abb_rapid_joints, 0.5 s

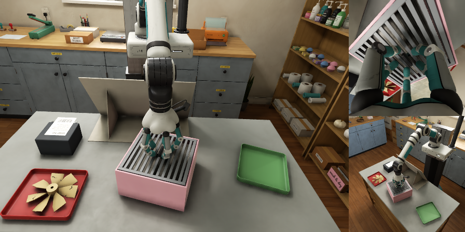R joints 0 52 75 2 52 21, 715 13 134, 1 3 -100, 93 -38 0, 49, tips 0 -35 146, 29 -9 147, 19 26 146, -18 25 147, -29 -9 146. Torso joints 804. Base. Camera 1216 -32 599, -82 13 -56, 13 99 5
MoveAbsJ [-0.5,52.0,74.9,1.9,52.2,21.4], vmax, fine, tool0;
g_MoveTo 48.7;
Set_thumb [0.0,-34.8,146.5];
Set_index [28.6,-9.5,146.6];
Set_middle [18.5,25.6,146.4];
Set_ring [-18.3,24.6,146.5];
Set_little [-28.8,-9.3,146.4];
Set_torso [804.4];
Set_base [0.0,0.0,0.0];

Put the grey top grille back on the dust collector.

MoveAbsJ [-0.7,43.9,76.8,0.9,59.1,22.4], vmax, fine, tool0;
g_MoveTo 85.1;
Set_thumb [0.0,-54.2,146.6];
Set_index [48.0,-15.9,146.6];
Set_middle [29.8,41.5,146.4];
Set_ring [-29.5,41.2,146.6];
Set_little [-48.6,-16.0,146.5];
Set_base [0.0,0.2,0.0];
